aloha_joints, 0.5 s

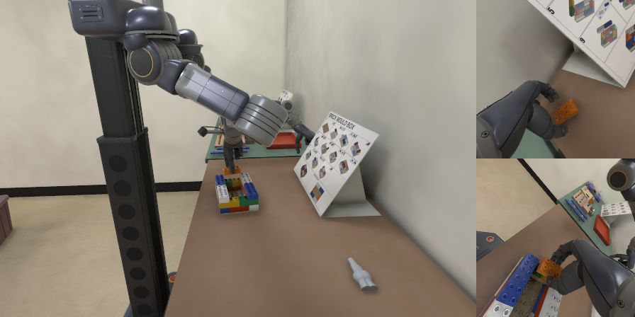R joints 20 63 -115 112 48 -47 3, 241 67 93, 9 -5 -99, -16 98 -7, 26, tips 15 25 124, 24 66 125, 7 67 125, -10 43 56, -22 42 51. L joints 55 53 -66 49 74 -53 -48, 594 388 48, 0 0 -100, -89 45 0, 58, tips 15 -11 124, 24 -84 126, 7 -84 125, -10 -40 66, -22 -39 59. Torso joints 638. Base. Camera 293 -917 465, -2 95 -32, 100 1 -3
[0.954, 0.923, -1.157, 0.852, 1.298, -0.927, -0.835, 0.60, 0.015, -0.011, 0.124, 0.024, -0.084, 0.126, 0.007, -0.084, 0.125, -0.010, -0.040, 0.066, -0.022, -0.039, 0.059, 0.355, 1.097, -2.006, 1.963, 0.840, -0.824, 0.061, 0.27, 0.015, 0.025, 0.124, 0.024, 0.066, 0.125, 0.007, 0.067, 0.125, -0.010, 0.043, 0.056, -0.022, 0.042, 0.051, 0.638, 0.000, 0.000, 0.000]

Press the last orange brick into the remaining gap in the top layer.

[0.951, 0.923, -1.158, 0.856, 1.295, -0.928, -0.828, 0.60, 0.015, -0.011, 0.124, 0.024, -0.084, 0.126, 0.007, -0.084, 0.125, -0.010, -0.040, 0.066, -0.021, -0.039, 0.059, 0.363, 1.097, -2.012, 1.968, 0.839, -0.821, 0.059, 0.12, 0.017, 0.045, 0.119, 0.022, 0.056, 0.122, 0.006, 0.057, 0.122, -0.011, 0.042, 0.056, -0.021, 0.041, 0.051, 0.638, 0.000, 0.000, 0.000]
